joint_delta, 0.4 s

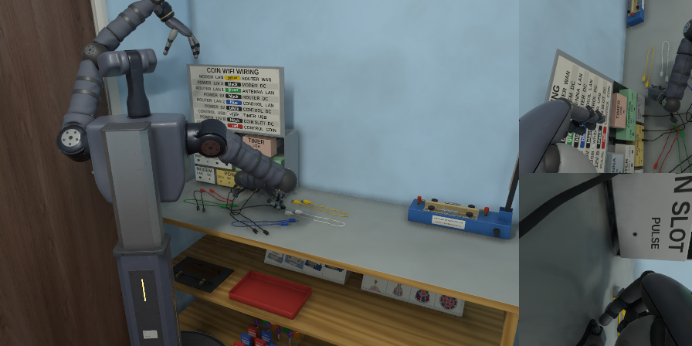R joints 21 51 -48 98 -2 -98 53, 440 -472 773, -35 -62 -71, 87 -49 0, 11, tips 15 28 124, 15 65 126, 7 43 74, -10 40 66, -22 39 59. L joints 143 -3 -85 42 -47 96 156, 423 -93 1450, 15 16 -97, -13 98 15, 96, tips 15 12 123, 21 -106 124, 4 -106 125, -13 -107 122, -28 -104 102. Torso joints 701. Base. Camera -1350 -373 1599, 94 -1 -35, -2 -100 -3

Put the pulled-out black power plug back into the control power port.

R501498500500499499500489t500508500i501490500m500500500r500500500l500500500 L500500500499500500500500t500500500i500500500m500500500 B500500500
